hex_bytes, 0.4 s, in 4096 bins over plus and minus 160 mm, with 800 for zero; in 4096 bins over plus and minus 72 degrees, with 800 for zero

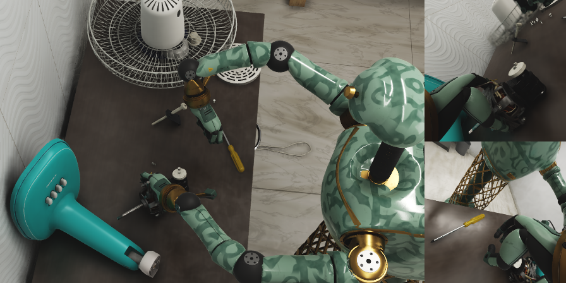R 33 1527 907, -12 99 2, 59 9 -80, 9, tips 14 24 90, 15 54 91, 5 36 63. L -87 1567 761, -14 98 11, 61 18 -77, 71, tips 4 1 103, 19 -84 106, 4 -81 105. Camera 1615, 3 86 50, 100 -3 0

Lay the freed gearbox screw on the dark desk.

77974D7ED8267F79CBE3A8008008008008008008008008008008008008008008004E8800800800800800800800800800
